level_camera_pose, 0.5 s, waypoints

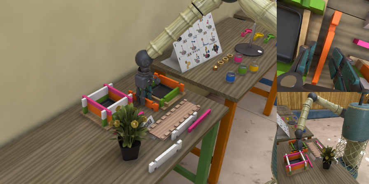R 31 871 1205, 1 100 0, -65 0 -76, 42. Base. Camera 911, 0 57 82, 100 0 0
R508718551501600500435500424042 B500500500

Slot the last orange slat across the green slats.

R508717551501600500435500424002
